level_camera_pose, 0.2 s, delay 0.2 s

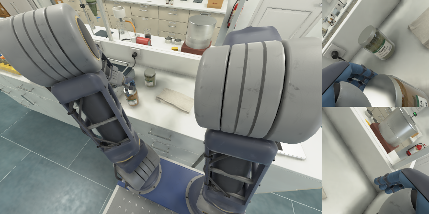R 252 389 472, 0 100 0, 18 0 98, 81, tips 13 -11 103, 18 87 105, 3 89 106, -10 90 102. L -175 517 513, 0 100 -1, -26 -1 -96, 63, tips 13 -4 105, 18 -80 105, 3 -80 105, -11 -76 102. Camera 636, 0 80 60, 100 0 0
R563597368500600500518500598081t500500500i500500500m500500500r500500500 L456629378500600499474499404063t500500500i500500500m500500500r500500500

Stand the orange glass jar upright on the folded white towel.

Ri500502500r500500501 L465618379500600500474500404047t501467495i499520500m501512499r500504500
